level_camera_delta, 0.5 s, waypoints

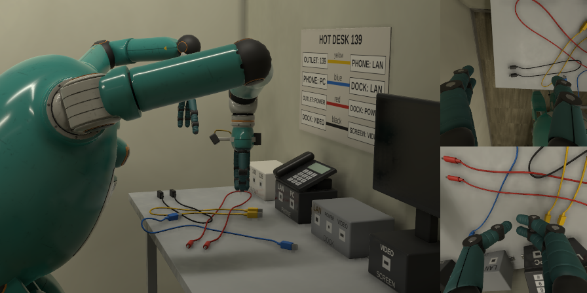R 56 362 1571, -1 100 -10, -1 10 100, 6, tips 0 -11 144, 12 13 145, -12 12 145. L -92 256 1903, 0 100 0, 28 0 -96, 126, tips 0 75 145, 12 -74 147, -12 -74 147. Base. Camera 471, 0 17 99, 100 0 0

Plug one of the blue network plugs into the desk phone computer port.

R591520374472562507507t500495502i500502501m500503501 L500500500 B500500500
